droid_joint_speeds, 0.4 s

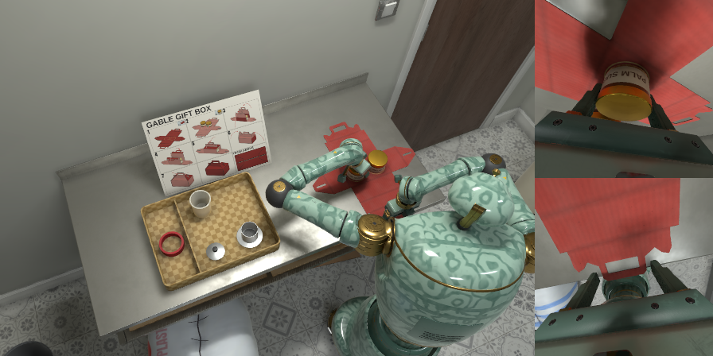R joints 102 -10 -91 110 123 -110 -54, 298 105 12, 1 0 -100, 50 -87 1, 90. L joints 89 72 -76 129 103 -82 39, 478 246 30, 30 -28 -91, 67 74 0, 73. Torso joints 207. Base. Camera -518 517 1561, 51 4 -86, 11 -99 2

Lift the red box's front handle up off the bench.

[0.00, 0.01, 0.00, 0.01, 0.00, 0.00, 0.00, 0.33, 0.00, 0.00, 0.00, 0.00, 0.00, 0.00, 0.01, 0.44, -0.001, 0.000, 0.000, 0.000]
